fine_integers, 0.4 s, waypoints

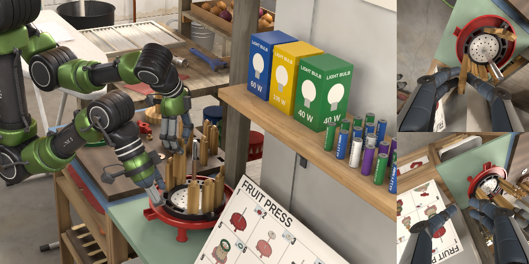R 329 -479 1031, 48 22 -85, 13 94 31, 22, tips 0 -20 145, 12 19 147, -12 19 146. L 446 -335 1052, 2 -18 -98, 87 49 -7, 7, tips 0 12 144, 12 -11 146, -12 -11 146. Base. Camera -115 -1528 1773, 41 79 -46, 90 -44 3
32937,-47885,103144,2764,26274,3805,2161,0,-1989,14493,1151,1875,14666,-1152,1889,14639,44564,-33529,105247,15131,26181,-2268,653,0,1246,14426,1151,-1113,14605,-1151,-1122,14592,0,0,0

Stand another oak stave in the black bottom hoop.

32967,-47848,103147,2761,26277,3804,2153,0,-1996,14489,1151,1838,14658,-1151,1848,14631,44458,-33832,97497,14391,26586,-2252,0,0,-72,13823,1152,174,14056,-1151,158,14049,-10,-5,0
